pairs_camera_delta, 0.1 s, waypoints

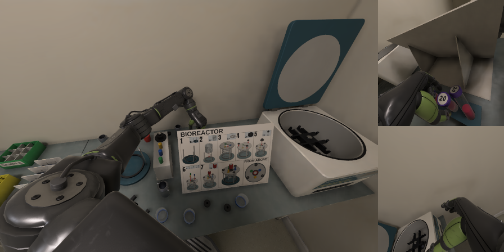R 490 74 95, 24 -23 94, 93 35 -15, 96, tips 15 -12 123, 21 106 124, 4 106 125, -13 107 122, -28 104 102. L 39 47 697, -9 81 58, -81 -39 43, 31, tips 15 -15 125, 15 -79 126, 6 -43 74, -10 -40 66, -21 -39 60. Base. Head 30 44. Camera 1432, 0 -72 -69

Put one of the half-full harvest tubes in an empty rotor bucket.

R: position x=+0 y=+0 z=+0 rotation rx=+0.0 ry=+0.0 rz=+0.0 | L: position x=+0 y=-1 z=+0 rotation rx=+0.2 ry=-0.2 rz=-0.4 grip=-1 thumb thumb_x=+0 thumb_y=-3 thumb_z=+0 index index_x=+0 index_y=+2 index_z=+0 middle middle_x=-1 middle_y=+0 middle_z=+0 ring ring_x=+0 ring_y=+0 ring_z=+0 little little_x=+0 little_y=+0 little_z=+0 | base forward=+0 left=+0 turn_left=+0.0 | head pan=-0.5 tilt=+0.0
